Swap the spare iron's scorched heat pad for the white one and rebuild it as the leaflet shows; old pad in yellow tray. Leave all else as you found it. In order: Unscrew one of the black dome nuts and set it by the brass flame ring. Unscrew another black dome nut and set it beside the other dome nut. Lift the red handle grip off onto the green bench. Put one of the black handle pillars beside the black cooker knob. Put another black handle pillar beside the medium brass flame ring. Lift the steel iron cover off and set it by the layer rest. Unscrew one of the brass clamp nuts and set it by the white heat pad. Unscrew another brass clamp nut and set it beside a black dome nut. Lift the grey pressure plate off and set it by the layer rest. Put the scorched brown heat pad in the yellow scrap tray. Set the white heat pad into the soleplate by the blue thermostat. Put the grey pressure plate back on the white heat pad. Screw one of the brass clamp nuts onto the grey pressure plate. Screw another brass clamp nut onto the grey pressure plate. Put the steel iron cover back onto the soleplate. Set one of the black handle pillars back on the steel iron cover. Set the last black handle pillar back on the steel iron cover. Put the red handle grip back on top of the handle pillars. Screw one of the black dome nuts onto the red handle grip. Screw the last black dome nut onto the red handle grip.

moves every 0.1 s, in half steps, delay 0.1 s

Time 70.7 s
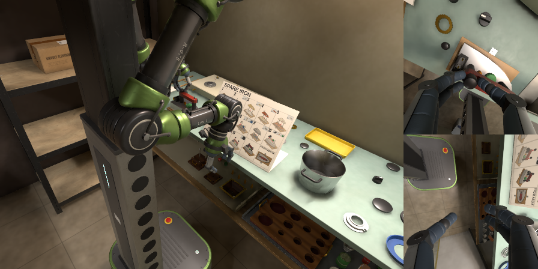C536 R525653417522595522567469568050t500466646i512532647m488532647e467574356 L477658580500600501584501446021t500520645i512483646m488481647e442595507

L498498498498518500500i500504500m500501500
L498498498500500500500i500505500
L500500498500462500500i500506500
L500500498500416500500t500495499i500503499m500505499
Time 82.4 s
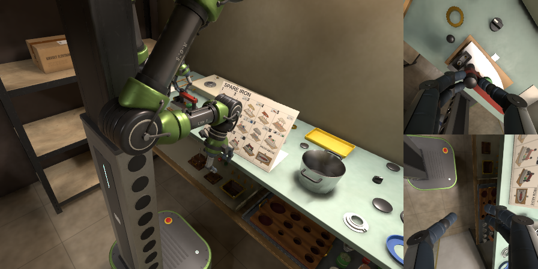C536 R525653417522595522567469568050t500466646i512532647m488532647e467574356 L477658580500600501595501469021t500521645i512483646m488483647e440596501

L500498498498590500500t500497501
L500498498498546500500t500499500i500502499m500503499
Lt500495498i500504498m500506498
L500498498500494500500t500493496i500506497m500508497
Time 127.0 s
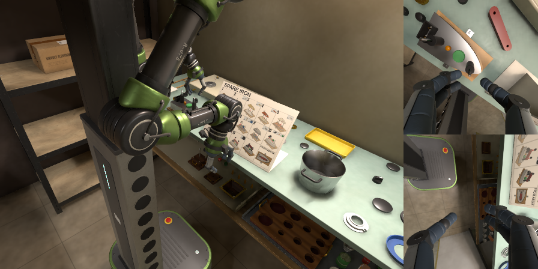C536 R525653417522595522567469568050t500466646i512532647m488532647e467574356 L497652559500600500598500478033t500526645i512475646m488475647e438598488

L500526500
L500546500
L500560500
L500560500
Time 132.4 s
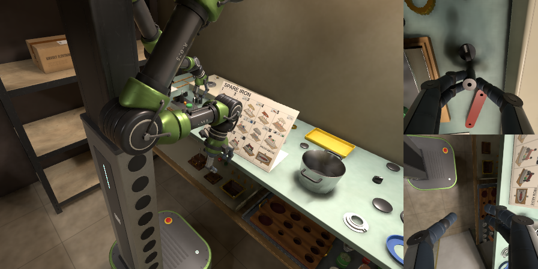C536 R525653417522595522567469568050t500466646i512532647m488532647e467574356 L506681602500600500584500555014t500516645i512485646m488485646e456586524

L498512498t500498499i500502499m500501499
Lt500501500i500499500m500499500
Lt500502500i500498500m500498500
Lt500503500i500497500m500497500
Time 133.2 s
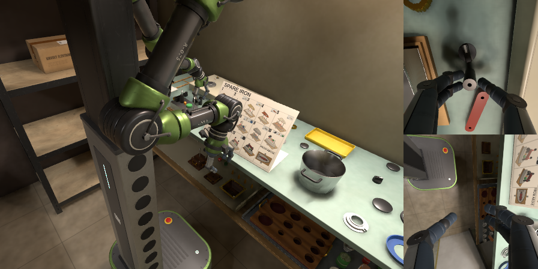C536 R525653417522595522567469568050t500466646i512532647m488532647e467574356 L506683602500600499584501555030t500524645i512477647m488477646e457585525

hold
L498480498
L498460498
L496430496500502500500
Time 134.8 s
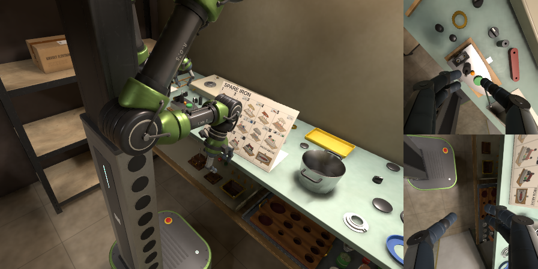C536 R525653417522595522567469568050t500466646i512532647m488532647e467574356 L479651580501600500600499501034t500526645i512475647m488475646e439597497

hold
hold
hold
hold
L500500498
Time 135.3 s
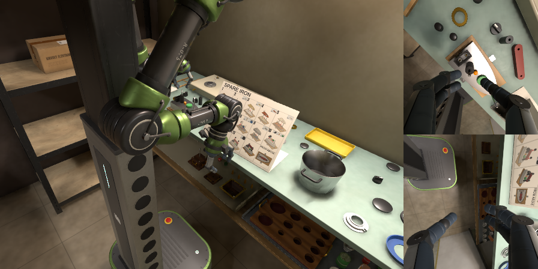C536 R525653417522595522567469568050t500466646i512532647m488532647e467574356 L478652580500600500600500499034t500526645i512475647m488475646e439597497

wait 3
L500512500
L500526500
L500546500
L500558498
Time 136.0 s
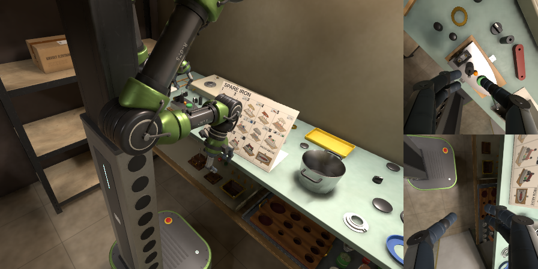C536 R525653417522595522567469568050t500466646i512532647m488532647e467574356 L478655580500600500600500499034t500526645i512475647m488475646e439597497

L498560498
L498554498t500497500i500504500m500504500
L498540498t500496500i500505500
L500530498t500496500m500504500
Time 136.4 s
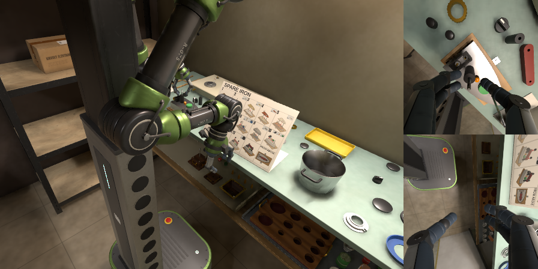C536 R525653417522595522567469568050t500466646i512532647m488532647e467574356 L478665580500600500600500499032t500525645i512476647m488477646e439597498

L500516498t500496500i500505500m500504500
Lt500496500i500505500m500504500
L500502498t500496500i500505500m500504500
Lt500496500i500505500m500504500
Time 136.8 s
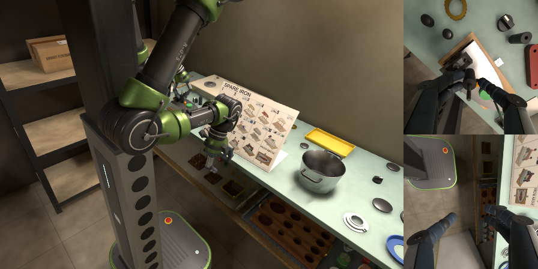C536 R525653417522595522567469568050t500466646i512532647m488532647e467574356 L478668580500600500600500499021t500520645i512482647m488481646e439597498

Lt500496500i500505500m500504500
Lt500496500i500499500m500505500
Lt500498499i500502499m500501499
Lt500495498i500505498m500504498
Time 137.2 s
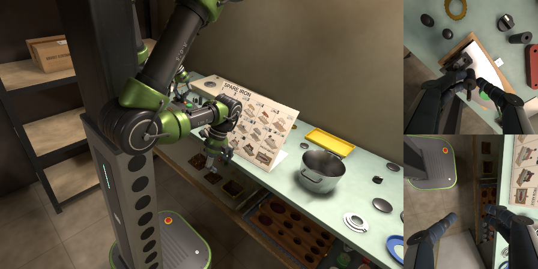C536 R525653417522595522567469568050t500466646i512532647m488532647e467574356 L478668580500600500600500499017t500518646i512484647m488484647e439597498

Lt500494497i500507497
Lt500496498i500505498
Lt500495499i500505499m500505499
L500494500t500495499i500505499
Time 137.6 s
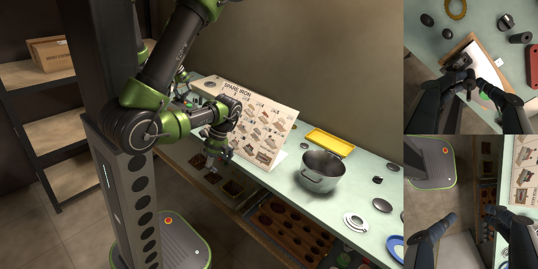C536 R525653417522595522567469568050t500466646i512532647m488532647e467574356 L478669580500600500600500499016t500517645i512485646m488484646e439597498

L500480500
L500464498
L500446498t500494498m500505498
L500434498
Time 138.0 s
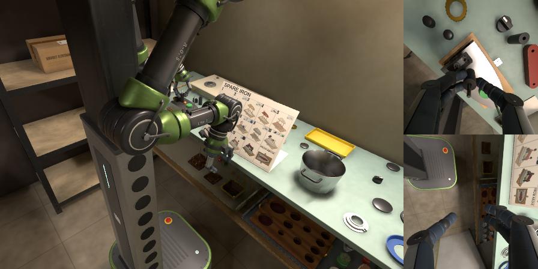C536 R525653417522595522567469568050t500466646i512532647m488532647e467574356 L478665580500600500600500499016t500517645i512485647m488484647e439597497

L500428498i500506498
L500426498500500502500m500506498
L500422500t500493497i500507498
L500418502
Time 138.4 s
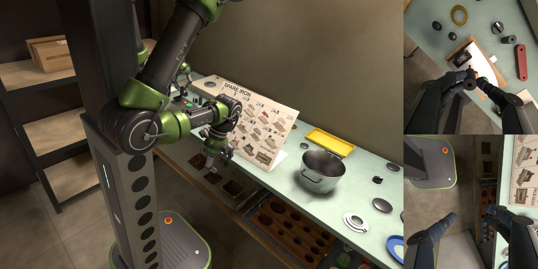C536 R525653417522595522567469568050t500466646i512532647m488532647e467574356 L478653580500600500600500499016t500517645i512485647m488484646e439597496

L502428508500494500500
L503444516500486500500
L506478534500472500500
L509510553500460500500
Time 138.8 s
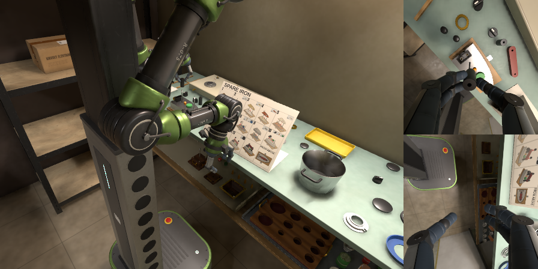C536 R525653417522595522567469568050t500466646i512532647m488532647e467574356 L478641582500600500600500504015t500517645i512485647m488484646e440597499

L512546571500448500500
L516570579500440500500
L516586583502438500500
L516594579502438498500
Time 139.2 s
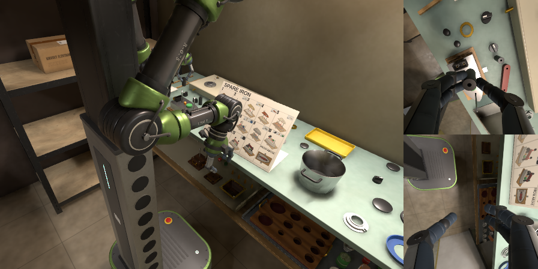C536 R525653417522595522567469568050t500466646i512532647m488532647e467574356 L480647592500600499595501530015t500517645i512485647m488484646e441596504

L514598577502440498500
L514600573502442500500
L513596567502448500500
L511590557504456500500
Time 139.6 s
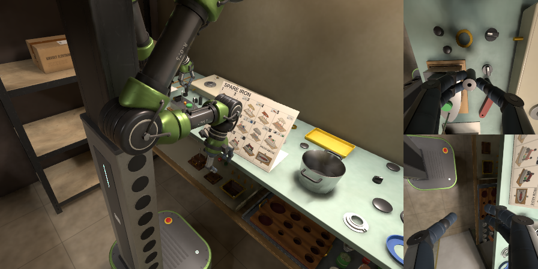C536 R525653417522595522567469568050t500466646i512532647m488532647e467574356 L483666608500600499575501566015t500517645i512485647m488484646e446591518

L508572538504468500500
L505552522502480500500
L501526510502490500500
hold
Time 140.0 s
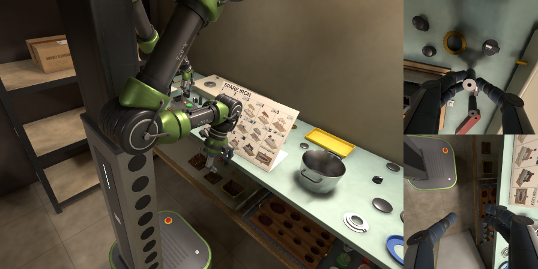C536 R525653417522595522567469568050t500466646i512532647m488532647e467574356 L485679615500600499562500579015t500517645i512485647m488484646e450586527

L498500498
hold
hold
hold
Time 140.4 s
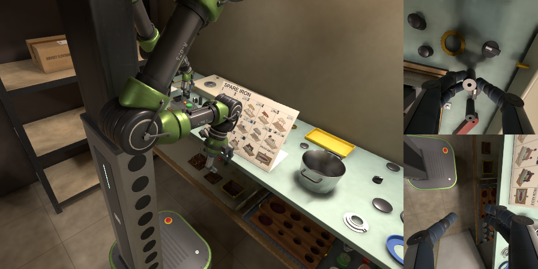C536 R525653417522595522567469568050t500466646i512532647m488532647e467574356 L485679615500600500561500579015t500517645i512485647m488484646e450586527

hold
L500506498498500500500
L498514498
L498518498496500500500
L498516498496500500500t500495498i500505498m500505498
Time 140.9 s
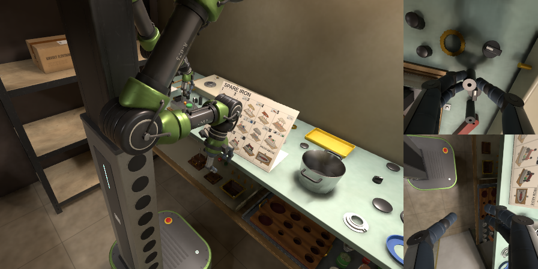C536 R525653417522595522567469568050t500466646i512532647m488532647e467574356 L485681615500600499561501579015t500517645i512485647m488484646e450584529

L500510498t500498499i500502499m500502499
L500504500t500501500i500499500m500499500
Lt500502500i500498500m500498500
Lt500503500i500496500m500496500
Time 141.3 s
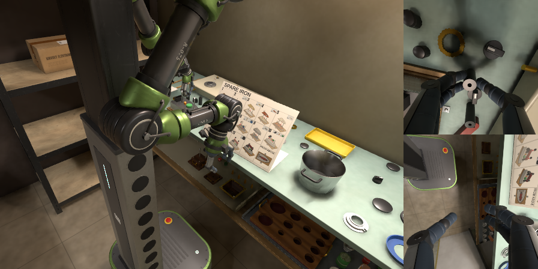C536 R525653417522595522567469568050t500466646i512532647m488532647e467574356 L485683615500600497561502579018t500518645i512484647m488483646e451583532

Lt500504500i500495500m500495500
Lt500507500i500491500m500493500
Li500493500
Lt500504501
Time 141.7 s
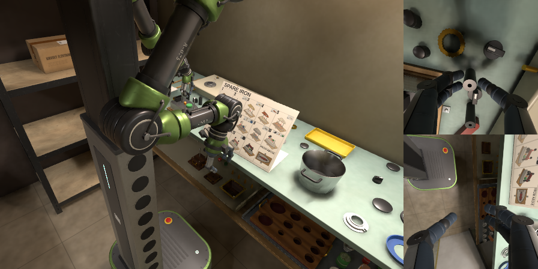C536 R525653417522595522567469568050t500466646i512532647m488532647e467574356 L485683615500600497561502579028t500523645i512478647m488477646e451583532

hold
L500496498
L500482498
L498462496
L498432494
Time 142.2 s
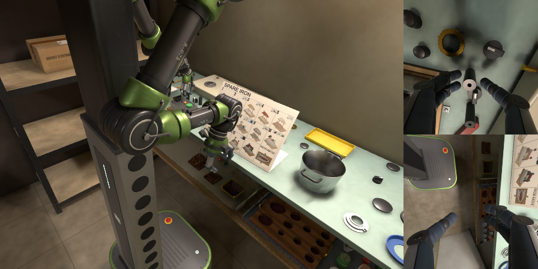C536 R525653417522595522567469568050t500466646i512532647m488532647e467574356 L485682615500600497561502579034t500526646i512475647m488475646e450584530

L499408488t500504500i500496500m500496500
L499390474500502500500t500512500i500488500m500488500
L498388456500504500500t500520500i500480500m500480500
L499394436500506500500t500526500i500474500m500474500
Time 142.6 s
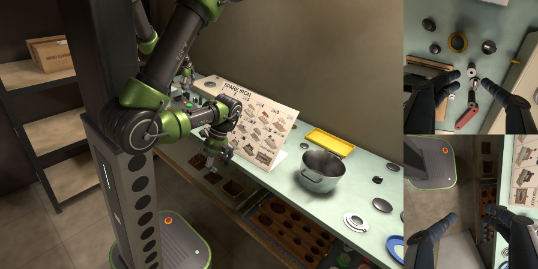C536 R525653417522595522567469568050t500466646i512532647m488532647e467574356 L485666613500600498562501579046t500532646i512469647m488469647e447590519

L498408416500508500500t500528500i500472500m500472500
L499428398500512500500t500523499i500476499m500476499
L500448386502512500500t500515499m500485499
L500474378502514500500
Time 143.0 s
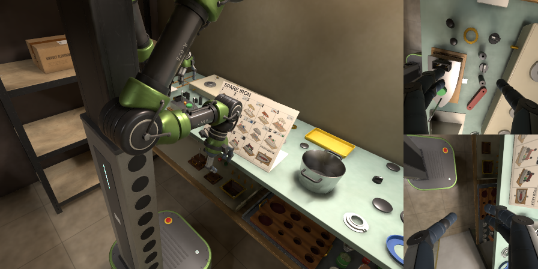C536 R525653417522595522567469568050t500466646i512532647m488532647e467574356 L484651598500600499566501575107t500563646i512439647m488439647e443596502

L498500378502512500500m500497500
L498530390500512500500i500499500
L499554410500510500500
L499574440
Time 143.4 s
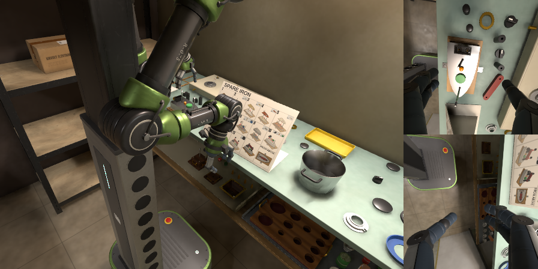C536 R525653417522595522567469568050t500466646i512532647m488532647e467574356 L484651578500600500571500570116t500567645i512434646m488434646e437598485

L500584468
L501574488
L500556496
L500530498
